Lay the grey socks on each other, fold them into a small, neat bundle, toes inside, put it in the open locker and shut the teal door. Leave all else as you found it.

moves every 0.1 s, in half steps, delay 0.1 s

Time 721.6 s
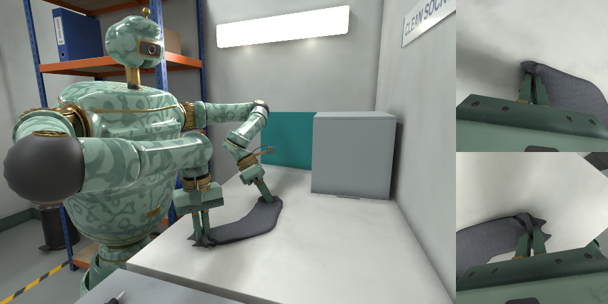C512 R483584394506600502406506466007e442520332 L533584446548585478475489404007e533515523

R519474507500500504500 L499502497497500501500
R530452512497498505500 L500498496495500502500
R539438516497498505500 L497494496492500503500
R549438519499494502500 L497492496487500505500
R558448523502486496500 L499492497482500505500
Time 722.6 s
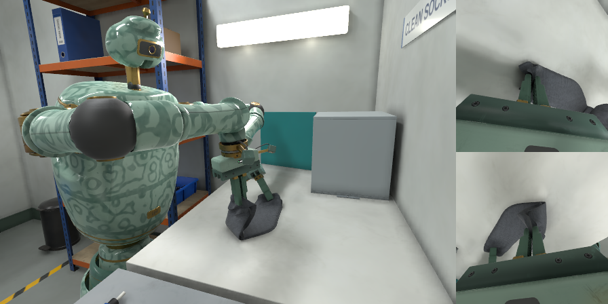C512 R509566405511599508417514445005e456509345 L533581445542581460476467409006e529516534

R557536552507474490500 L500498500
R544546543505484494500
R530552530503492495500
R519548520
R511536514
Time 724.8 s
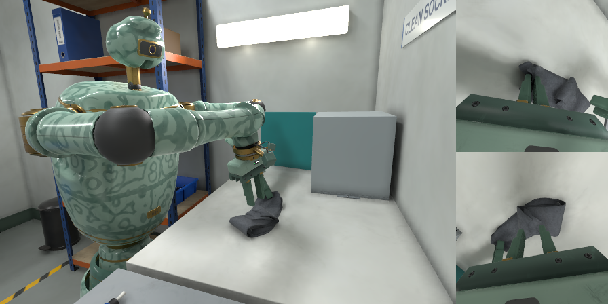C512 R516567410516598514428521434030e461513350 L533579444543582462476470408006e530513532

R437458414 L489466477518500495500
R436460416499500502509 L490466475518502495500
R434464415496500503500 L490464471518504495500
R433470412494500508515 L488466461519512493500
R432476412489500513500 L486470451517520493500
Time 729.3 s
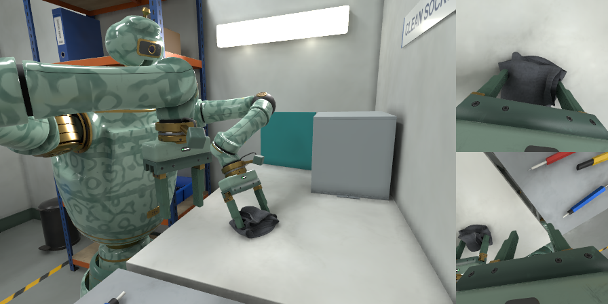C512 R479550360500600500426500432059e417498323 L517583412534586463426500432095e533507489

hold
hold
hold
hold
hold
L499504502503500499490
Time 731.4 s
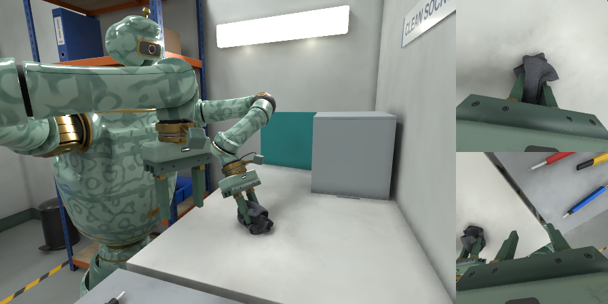C512 R479550360500600500426500432059e417498323 L517582412534586463426499432028e533507490

L499502502500498500490
L499502502500498500490
L501504503503500499490
L502504501503500499490
L499504502502500501490
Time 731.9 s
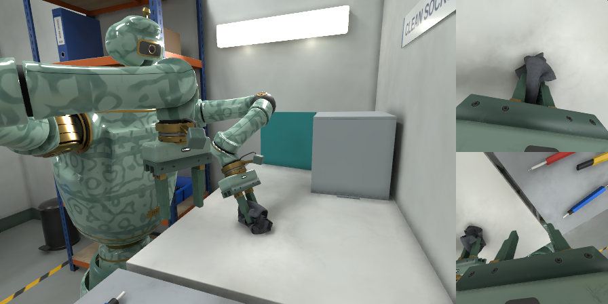C512 R479550360500600500426500432059e417498323 L517582412534586463427500432021e533507489

L499504502502500501490e503510504
L499504502500502500490e501510503
hold
hold
hold
L504494506502500501500
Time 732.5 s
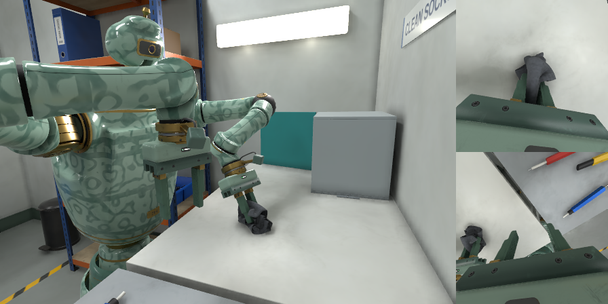C512 R479550360500600500426500432059e417498323 L517582412534586462427499432020e533508490

L506482514
L512466526
L518454537501498498500
L526460557499492497500
L536474573498488495500
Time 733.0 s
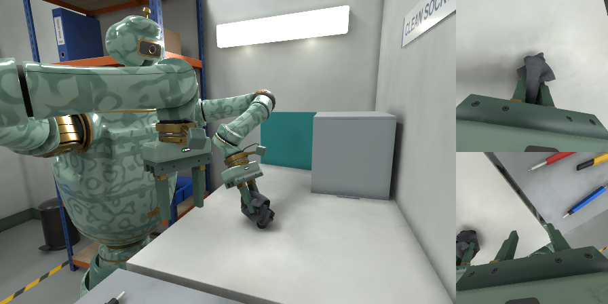C512 R479550360500600500426500432059e417498323 L520576417534587463427500431020e534503497

L545488586498484495500
L551494593498480495500
L551498596498480495500
L551498598499480493500
L549500597499478493500
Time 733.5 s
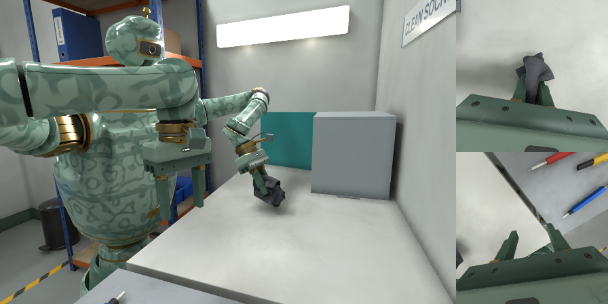C512 R479550360500600500426500432059e417498323 L532572440543584467438500421020e531502522

L549500597496478494500
L551498596496478494500
L551498598498478495500
L551498598498478495500
L551498598496478494500
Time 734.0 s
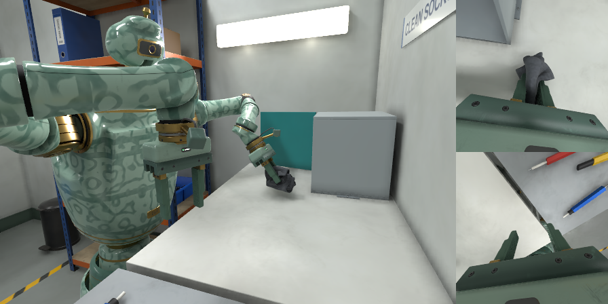C512 R479550360500600500426500432059e417498323 L545572466553581473454501411020e519507550

L551498598496478494500
L549498597499478493500
L548498594499480493500
L543498585498480495500
L533498565497484496500
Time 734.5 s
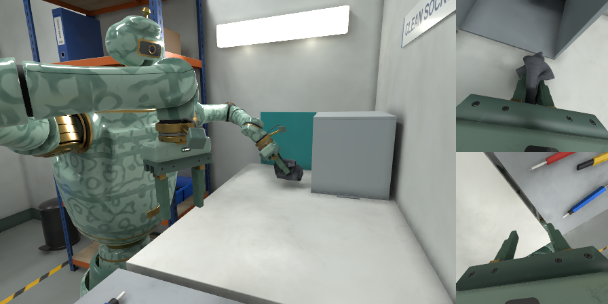C512 R479550360500600500426500432059e417498323 L559572492561577482471500404020e500517569

L522500542499490497500
L510500520
hold
L497498501500496500500
hold
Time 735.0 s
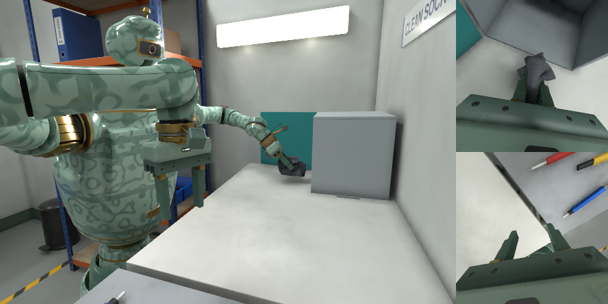C512 R479550360500600500426500432059e417498323 L564572503564576486478500402019e494519573

hold
hold
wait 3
L524500496
L552504489
L578506482
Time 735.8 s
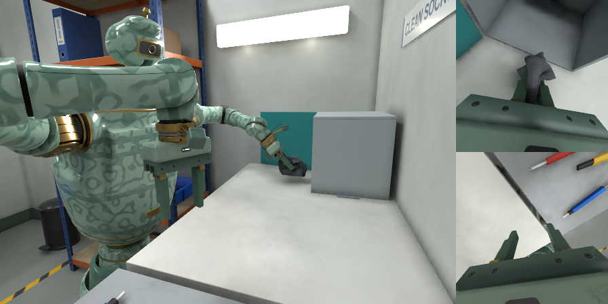C512 R479550360500600500426500432059e417498323 L566572502564576486479500402019e495518572

L596508480
L603508479498498499500
L603506479
L596508480e558482439
L587510480e552484438
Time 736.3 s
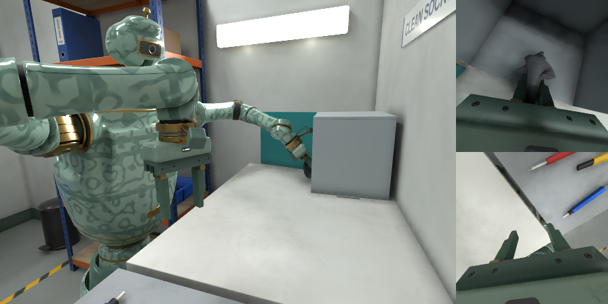C512 R479550360500600500426500432059e417498323 L591575497564576486479500402019e512513559

L577510484
L564514487
L542516491
L520514496
L504508500
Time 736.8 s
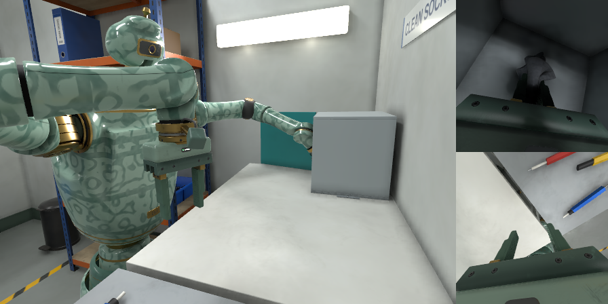C512 R479550360500600500426500432059e417498323 L610579493564576486479500402019e523512545

hold
hold
L499504502
hold
L499504502499500502513
hold
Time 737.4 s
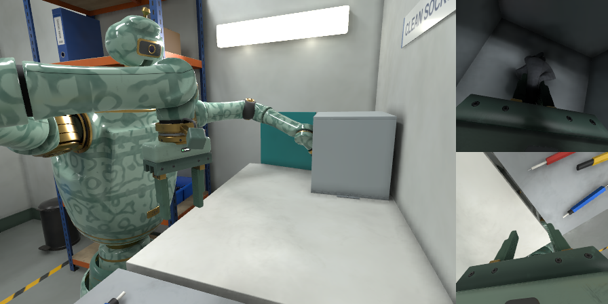C512 R479550360500600500426500432059e417498323 L611580493565575486479500402019e524512544

hold
L499500502
L499500502500500500533
hold
hold
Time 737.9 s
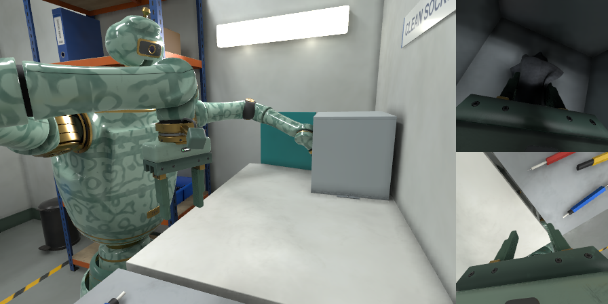C512 R479550360500600500426500432059e417498323 L611580493564576486479500402062e524512544

hold
hold
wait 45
L500498500500500500532
hold
hold
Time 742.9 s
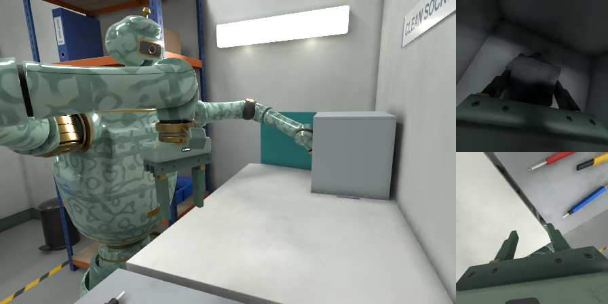C512 R479550360500600500426500432059e417498323 L611580493564576486479500402098e524512544

hold
L493496501
L486488502
L470476508
L447466512
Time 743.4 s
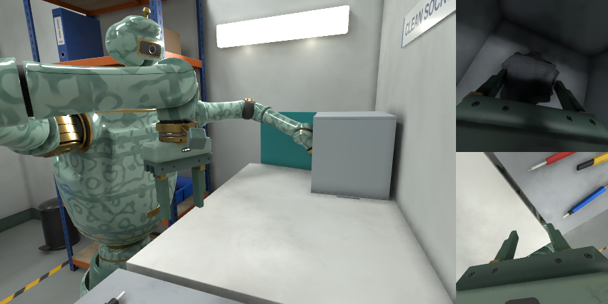C512 R479550360500600500426500432059e417498323 L609579493564576486479500402098e523512545

L424462519501500498500
L407464522
L395470525
L390474525
L390476525
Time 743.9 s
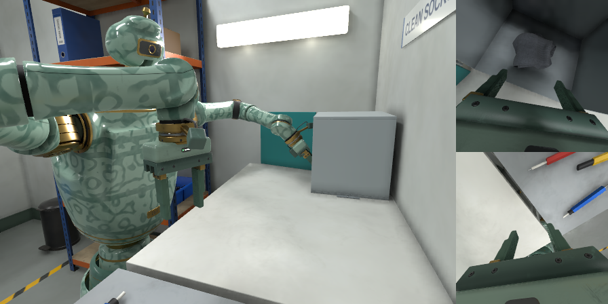C512 R479550360500600500426500432059e417498323 L586570498565575486479500402098e510512561

L393478524
L410484521
L435488515e453524524
L463494509e472520511
hold
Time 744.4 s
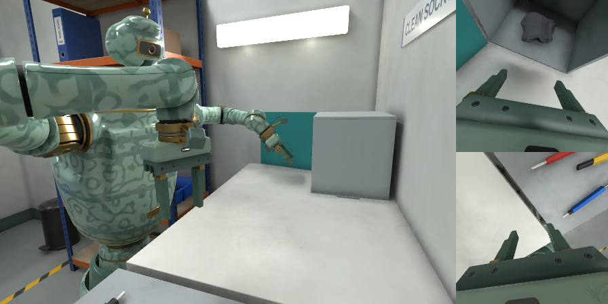C512 R479550360500600500426500432059e417498323 L563565503565575486479499402098e492519573

L497500501502500501500
hold
hold
L494486513500496500484
L487472527500490500467
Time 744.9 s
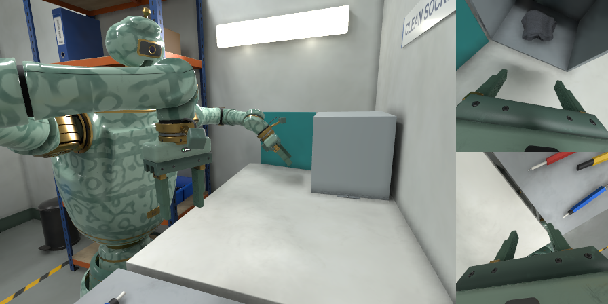C512 R479550360500600500426500432059e417498323 L562564504564575487480500402098e491521574

L479454548499482502500
L473438565499476502482
L468428576500472500500
L466424579500470500484
Re500498500 L465424581501468503500e463486513
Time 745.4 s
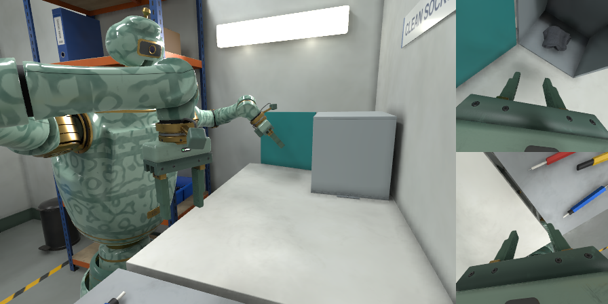C512 R479550360500600500426500432059e417498323 L556549519566575499500499400034e481524578

Re500496500 L465422581501468503483e464468514
L465422581500468500500e462464510
L466422579500468500485e463458509
L466422579501468503500e461448508
L470422581501468503500e460440505
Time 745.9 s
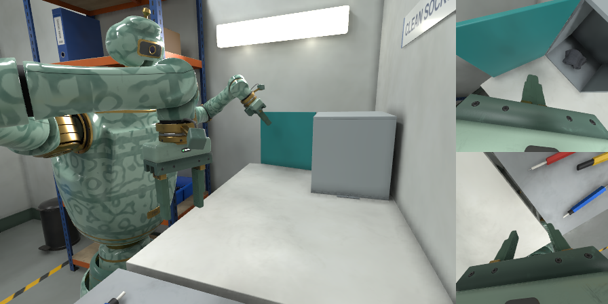C512 R479550360500600500426500432059e417498323 L547528541562576518529499404000e470517581

L485426582500466500500e464432501
L506434580500466500500e476428495
L532448580502470501500e494430488
L554464582502474501500e509438486
L565482582501482498500e513450486
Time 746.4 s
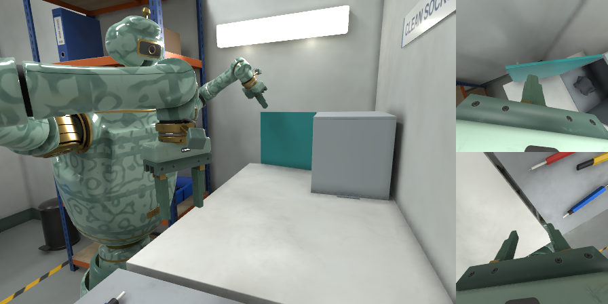C512 R479551360500600500426500432059e417498323 L549511563553577535555500417000e463500580

L567500583501490498500e514464489
L560520573501496498500e515480492
L549538559e512500497
L529558536
L513568515
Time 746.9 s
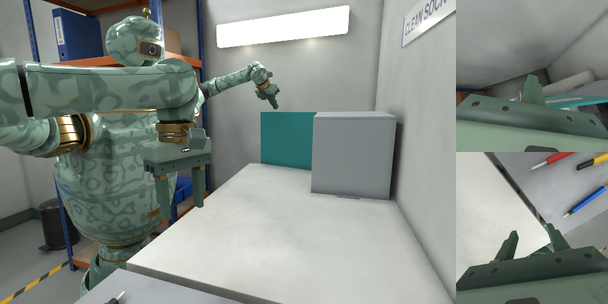C512 R479551360500600500426500432059e417498323 L564516582550577539561500421000e468492578

L503556504
L500538500
L498520499
hold
hold
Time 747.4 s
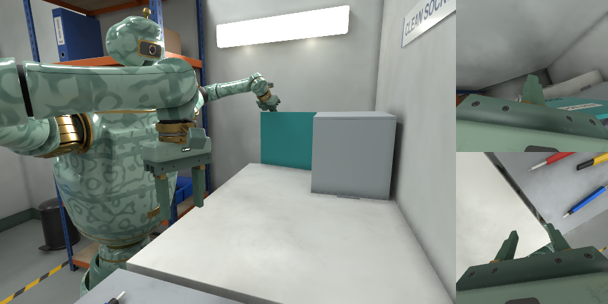C512 R479550360500600500426500432059e417498323 L564527583551577539561500421000e467495579

hold
L493500492
L485500481
L473498469500504500500e480500504
L461496457500506500500e471500504
L451498445499510502500e466496501
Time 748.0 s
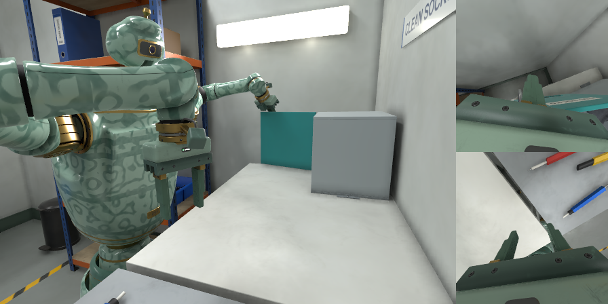C512 R479550360500600500426500432059e417498323 L561527579552577538560500420000e464495579

L447500435498514504500e462496500
L446500423498518504500e467498500
L449500413498522504500e475500501
L454500402498522504500e493500501
L464502396498522504500e515500501
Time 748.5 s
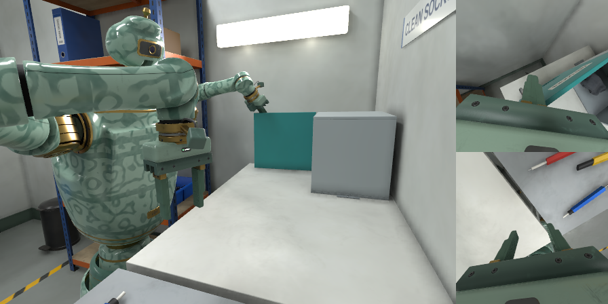C512 R479550360500600500426500432059e417498323 L548526560555578530548500412000e455494579

L478502389497522505500e543498498
L488500387497522505500e569500495
L499500386498522504500e591504491
L513500391498522504500e608510483
L517500415498518504500e596516480
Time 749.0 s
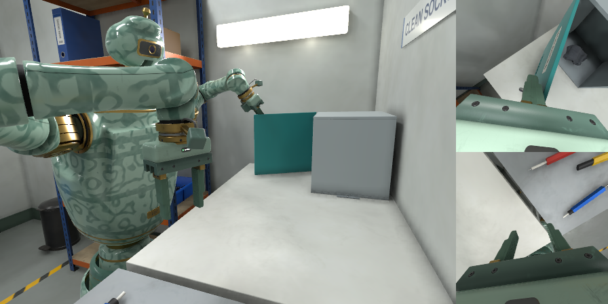C512 R479550360500600500426500432059e417498323 L543526530558580518529500404000e469494578

L518500440499514502500e573518482
L518498453497512501500e567530481
L516498457497510501500
L516500457499510502500
L523500458499510502500
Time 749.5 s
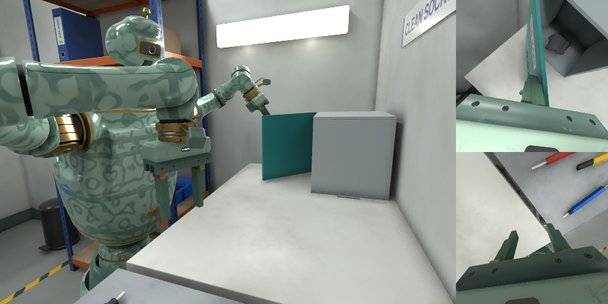C512 R479550360500600500426500432059e417498323 L547526513558581510517500401000e490500573

L527498458499510502500
L526498455500512500500e508434475
L527498453500512500500e509436473
L541498447499514502500e520442463
L557496437496520503500
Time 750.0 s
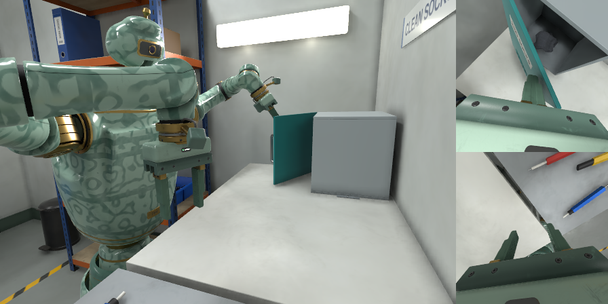C512 R479550360500600500426500432059e417498323 L554527502557582505508501400000e497489566

L561498438496520503500
L557498450499518502500
L549496464500516500500
L537496474498512499500
L528496483498508499500
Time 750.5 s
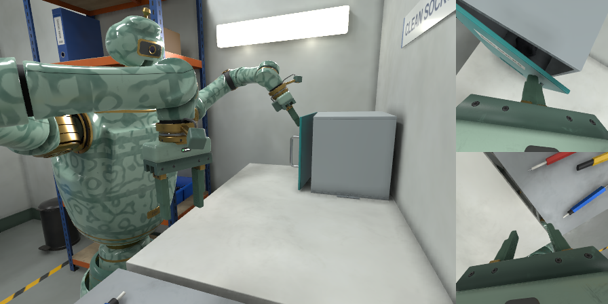C512 R479550360500600500426500432059e417498323 L569527488554584496492501400000e505479554

L520498490498506499500
L510498494
hold
L500498500500500500500
hold
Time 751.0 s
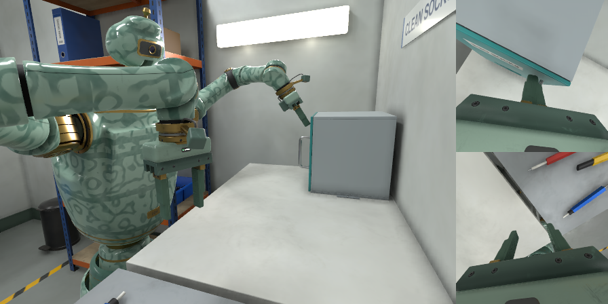C512 R479550360500600500426500432059e417498323 L574527485554584493488500401000e507478551

hold
L488496506
L475492510500500500540
L453488519500500500540
L432484531500500500540e469526545
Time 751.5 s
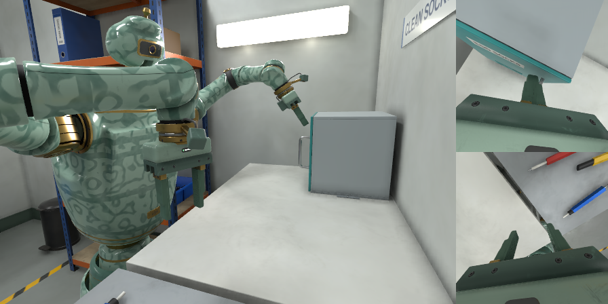C512 R479550360500600500426500432059e417498323 L572526486554584493488500401012e505478552

L420480537500500500530
L417480538
L431484529502500501500
L450488520
L472494511
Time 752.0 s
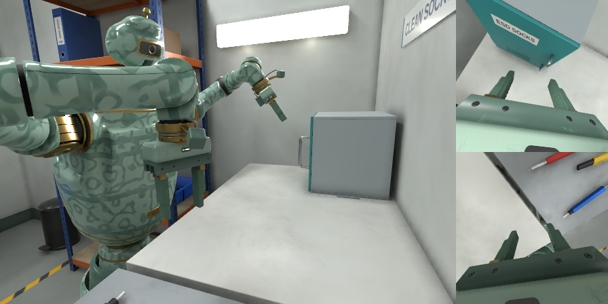C512 R479550360500600500426500432059e417498323 L552521494555583492487499401071e496486565

hold
hold
hold
L499498502
hold
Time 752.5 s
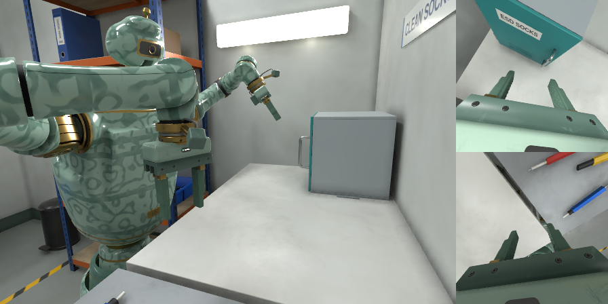C512 R479550360500600500426500432059e417498323 L549521495554584493487500401071e495487566

hold
hold
hold
hold
hold
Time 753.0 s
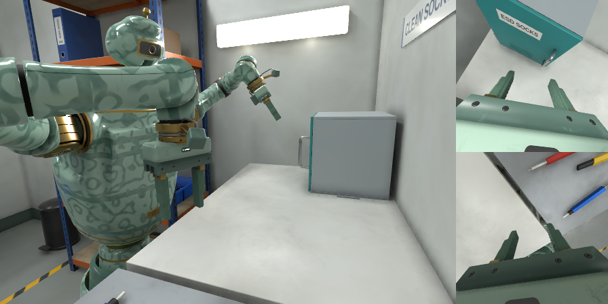C512 R479550360500600500426500432059e417498323 L549520495554584493487500401071e495487566

hold
hold
hold
hold
hold
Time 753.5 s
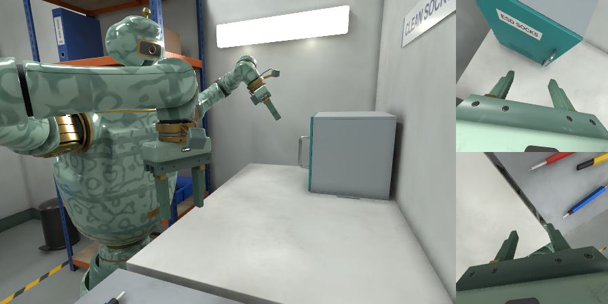C512 R479550360500600500426500432059e417498323 L549520495554584493487500401071e495487566

done
